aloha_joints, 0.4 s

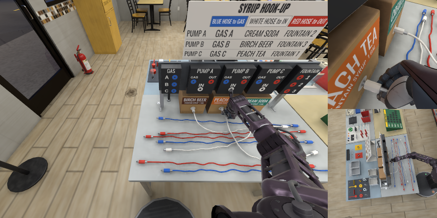R joints 40 48 -39 57 41 -62 116, 566 -454 58, 50 31 -81, -15 -89 -43, 0, tips 8 36 102, 19 55 106, 6 43 105, -9 36 47, -19 36 43. Torso joints 722. Base. Head -9 49. Camera 127 -15 661, 65 -10 -75, -15 -99 0
[0.694, 0.833, -0.677, 0.990, 0.713, -1.079, 2.025, 0.00, 0.008, 0.036, 0.102, 0.019, 0.055, 0.106, 0.006, 0.043, 0.105, -0.009, 0.036, 0.047, -0.019, 0.036, 0.043, 0.722, 0.000, 0.000, 0.000, -0.152, 0.848]

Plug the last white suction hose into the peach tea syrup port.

[0.700, 0.829, -0.677, 0.982, 0.712, -1.072, 2.020, 0.31, 0.010, 0.020, 0.104, 0.019, 0.068, 0.106, 0.006, 0.060, 0.105, -0.009, 0.036, 0.050, -0.019, 0.035, 0.044, 0.722, 0.000, 0.000, 0.001, -0.152, 0.847]
